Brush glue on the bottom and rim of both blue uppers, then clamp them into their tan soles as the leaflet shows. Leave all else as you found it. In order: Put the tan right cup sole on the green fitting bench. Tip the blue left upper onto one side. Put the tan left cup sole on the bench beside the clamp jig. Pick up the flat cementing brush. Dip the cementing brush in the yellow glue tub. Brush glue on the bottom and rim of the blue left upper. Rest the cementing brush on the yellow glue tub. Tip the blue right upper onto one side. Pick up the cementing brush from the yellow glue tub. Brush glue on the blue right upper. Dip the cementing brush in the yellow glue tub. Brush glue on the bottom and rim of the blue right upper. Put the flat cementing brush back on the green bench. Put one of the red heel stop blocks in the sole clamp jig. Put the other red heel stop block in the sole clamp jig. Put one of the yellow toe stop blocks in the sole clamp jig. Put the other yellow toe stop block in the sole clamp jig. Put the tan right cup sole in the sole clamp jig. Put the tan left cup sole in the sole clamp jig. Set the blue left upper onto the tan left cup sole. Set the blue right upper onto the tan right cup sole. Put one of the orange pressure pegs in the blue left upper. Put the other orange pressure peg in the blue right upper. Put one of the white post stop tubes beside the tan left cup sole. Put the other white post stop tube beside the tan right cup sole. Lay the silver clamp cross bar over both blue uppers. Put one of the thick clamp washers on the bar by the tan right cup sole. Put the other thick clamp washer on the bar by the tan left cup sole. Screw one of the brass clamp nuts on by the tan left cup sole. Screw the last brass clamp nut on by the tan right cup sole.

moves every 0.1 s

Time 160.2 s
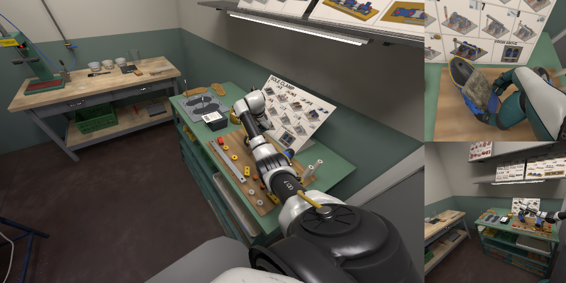C546 R556641412475595521597524507044t516515625i523575626m506572625r490543556l478542551e546606321 E470545

R503501491497463492500
R501502490498463491500t502531492
R500502488499463490500
R499502487501463489500
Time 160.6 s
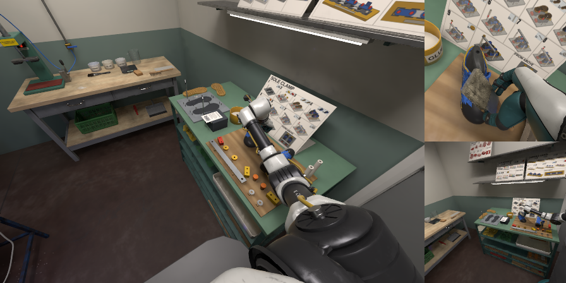C546 R557643407481598506582512556044t515515624i523575626m506572625r490543556l478542551e556612313 E470545

R498502486502464488500
R496505486503465487500
R494507486503465486500
R492510486502466484500
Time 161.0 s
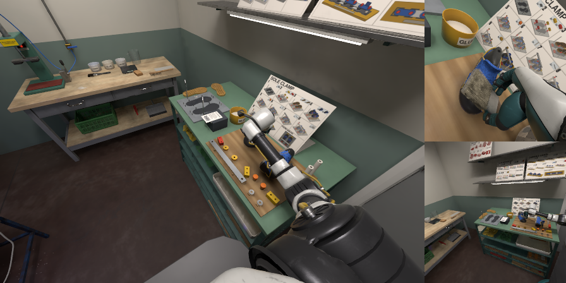C546 R556646402499600504545497589043t515515624i523575626m506572625r490543556l478542551e567615302 E470545

R491512486500467482500
R490514485498468481500
R490513484496471481500
R491513486495477483500
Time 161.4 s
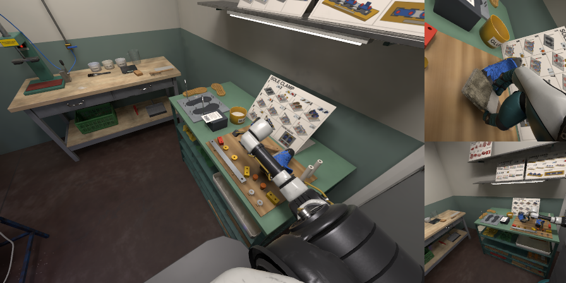C546 R553652396524597505501494600043t515515624i523575626m506572625r490543556l478542551e570619295 E470545

R493516488496481485500
R495519492497487490500
R497522495498494495500
R499521497t502531492i500483496
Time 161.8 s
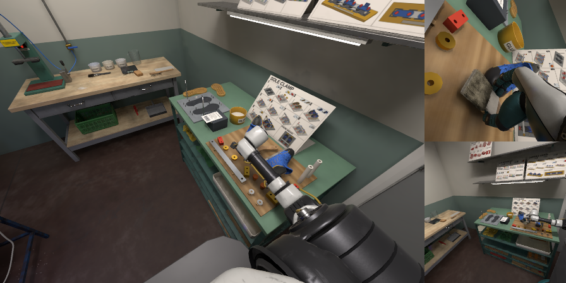C546 R552659394535594507485498599044t515514624i523573625m506571625r490543556l478542551e567623293 E470545

R501517499498500500500m500490497
Ri499484496m500489496
hold
hold
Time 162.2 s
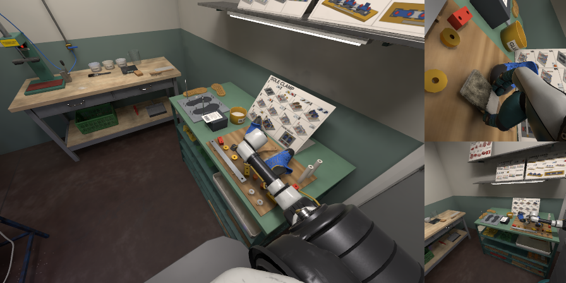C546 R552660394535593508484497599044t515514624i524573626m506571625r490543556l478542551e566624292 E470545

R501506500
R501508500
R502510500
R500499500499500500500
